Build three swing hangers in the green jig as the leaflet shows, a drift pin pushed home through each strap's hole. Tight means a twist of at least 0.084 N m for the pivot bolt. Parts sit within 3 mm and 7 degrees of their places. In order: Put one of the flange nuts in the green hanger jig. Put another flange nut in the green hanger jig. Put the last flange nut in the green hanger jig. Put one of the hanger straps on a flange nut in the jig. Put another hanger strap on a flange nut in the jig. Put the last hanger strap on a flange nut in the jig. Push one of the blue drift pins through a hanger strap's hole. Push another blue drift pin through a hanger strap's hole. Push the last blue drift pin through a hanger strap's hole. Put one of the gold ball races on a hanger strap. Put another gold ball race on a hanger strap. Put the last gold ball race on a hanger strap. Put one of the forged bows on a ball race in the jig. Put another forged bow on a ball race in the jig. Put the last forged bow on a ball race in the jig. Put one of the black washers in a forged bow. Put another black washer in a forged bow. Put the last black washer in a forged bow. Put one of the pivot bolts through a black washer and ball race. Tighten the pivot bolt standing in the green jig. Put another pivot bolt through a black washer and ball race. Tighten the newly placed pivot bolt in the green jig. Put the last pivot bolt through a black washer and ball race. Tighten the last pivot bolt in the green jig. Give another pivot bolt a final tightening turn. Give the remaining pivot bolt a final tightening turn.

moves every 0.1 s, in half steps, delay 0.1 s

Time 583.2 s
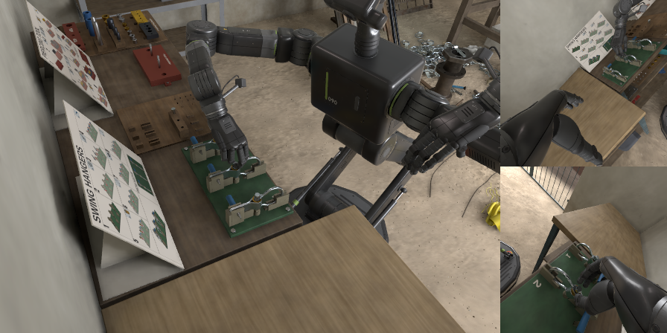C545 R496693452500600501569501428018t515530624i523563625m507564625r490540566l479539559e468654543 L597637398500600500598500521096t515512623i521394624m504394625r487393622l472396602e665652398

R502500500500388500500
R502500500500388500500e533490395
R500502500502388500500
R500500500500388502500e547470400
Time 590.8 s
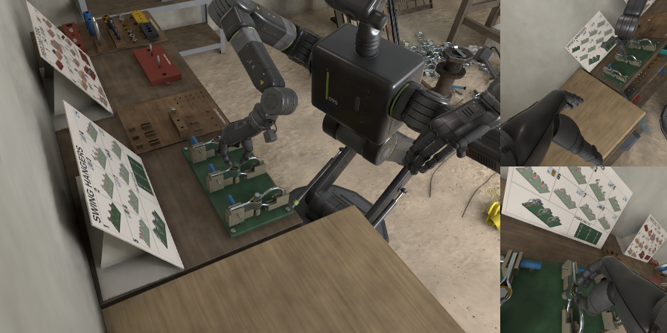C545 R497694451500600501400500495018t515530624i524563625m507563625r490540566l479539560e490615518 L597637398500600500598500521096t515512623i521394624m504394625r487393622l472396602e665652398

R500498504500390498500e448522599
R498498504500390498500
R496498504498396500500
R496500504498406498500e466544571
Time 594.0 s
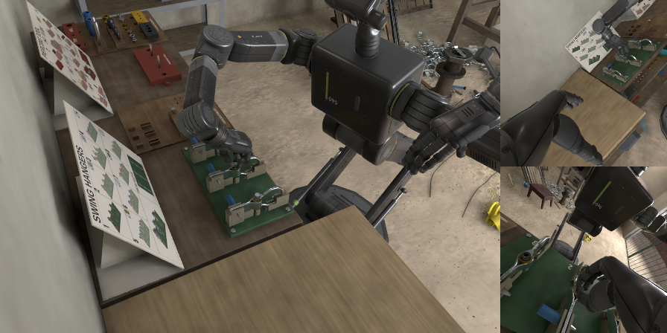C545 R496696451499600500594501535004t514537623i524555625m506557624r490540563l479539557e479642514 L597637398500600500598500521096t515512623i521394624m504394625r487393622l472396602e665651399

R500498504498612500500m500493497r500500497l500500498
R500498504498612500500r500500497l500500498e479474604
R501498506498612500500
R501498506498612500500e509438580
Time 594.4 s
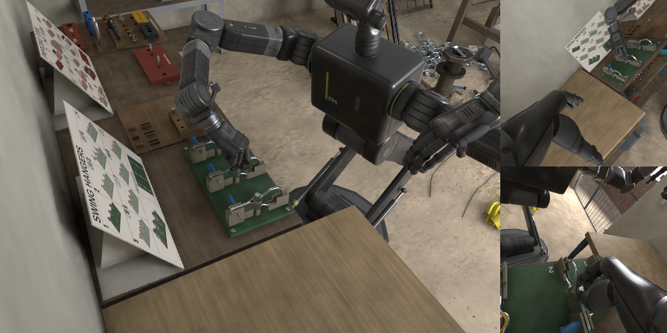C545 R496696451499600501591501458004t514537624i524555625m506557625r490540560l479540554e472639534 L597637398500600500598500521096t515512623i521394624m504394625r487393622l472396602e665651399

R502498504496604500500t503512496i498492497r500501498l500501499
R502498504498596500500e545400528
R502498504498584500500
R502498504498566502500r499501499l500501499
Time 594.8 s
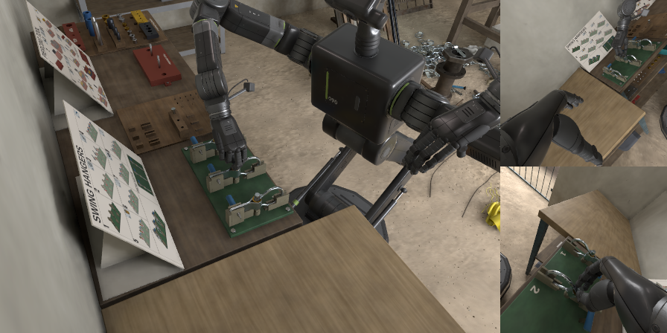C545 R496696451500600501539501408004t514537624i524555625m506557625r490541557l479540552e476625546 L597637398500600500598500521096t515512623i521394624m504394625r487393622l472396602e666651399

R502498504498548502500
R500496504500542500500
R498498504500540500500r500502499e560442469
R500498504500540500500e542464476
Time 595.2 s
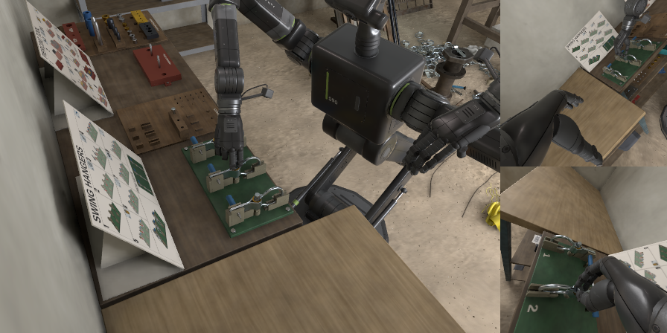C545 R496696451500600500501500400003t514537624i524555625m506557625r490542557l478541551e490606541 L597637397500600500598500521096t515512623i521394624m504394625r487393622l472396602e665651399

R502498502500546500500e532476479
R500498502500552500500e530480477
R500498502498554500500e516492481
R500498502498556500500e499504484
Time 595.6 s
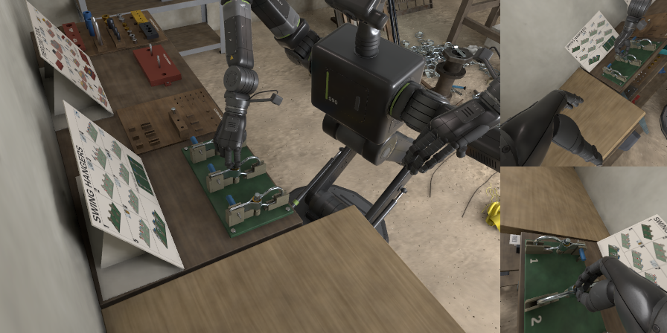C545 R496696452500600501470501405003t514537624i524555625m506557625r490543556l478541551e498600537 L597637398500600500598500521096t515512623i521394624m504394625r487393622l472396602e665651399

R502498500500572500500e484520473
R500498500500592500500e476536454
R500498500500606500500e472550436
R502498500500612500500e479554422
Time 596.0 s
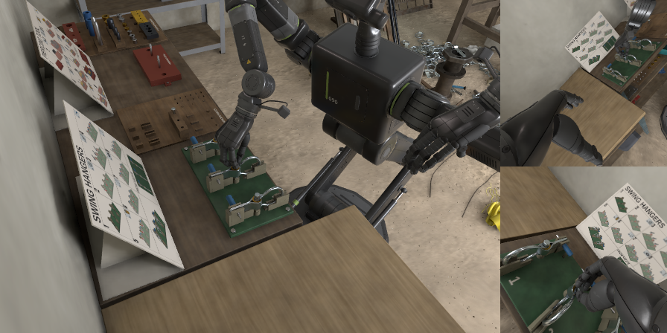C545 R496696451500600500428500431003t514537624i524555625m506557625r490543556l478541551e495603532 L597637398500600500598500521096t515512623i521394624m504394625r487393622l472396602e665651399

R502498500500614500500e486560413
R502498500500612500500
R500500502502612500500
R500500502502612500500
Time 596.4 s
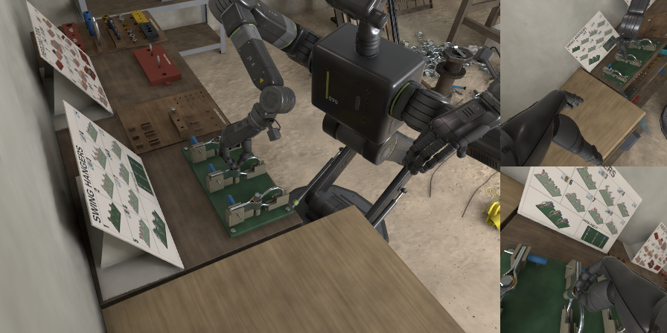C545 R496695451500600499400500502003t514537624i524554625m506556624r490543556l478541551e493613516 L597637397500600500598500521096t515512623i521394624m504394625r487393622l472396602e666651399

R500500502500612500500
R500498502500610500500e523532444
R500498502500602500500
R500500502500588500500t506512496
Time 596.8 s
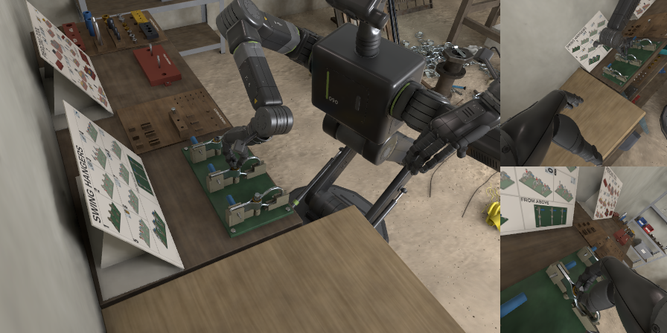C545 R496695451500600500431500573003t513537623i524554625m506557625r490543556l478541551e498619503 L597637397500600500598500521096t515512623i521394624m504394625r487393622l472396602e665651399

R500500504500576500500e528504471
R500500502500552500500e538486479
Rt509513496
hold
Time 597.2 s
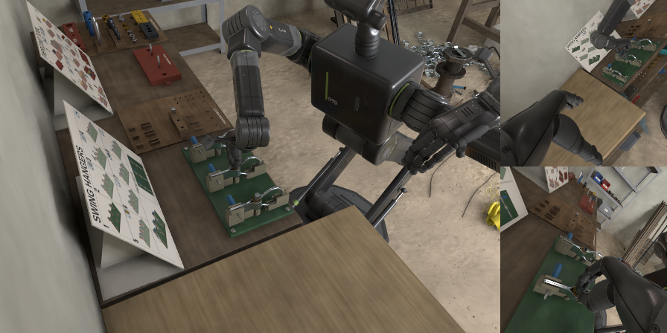C545 R496696451499600501478499597003t511537623i524553625m506558625r490543556l478541551e503621497 L597637398500600500598500521096t515512623i521394624m504394625r487393622l472396602e665651399

R500500504498500498500
hold
hold
R502500502500500500500t506508498i498496499m500495499
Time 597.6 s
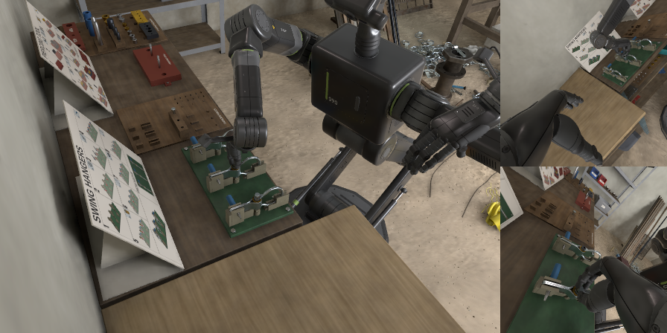C545 R496695450500600500480500598003t511537623i524553625m506558625r490543556l478541551e504620497 L597637398500600500598500521096t515512623i521394624m504394625r487393622l472396602e665651399

Rt501501500i500499500m500499500
Rt500499500i500501500m500501500
Rt500499500i500502500m500502500
Rt501498500i500503500m500502500
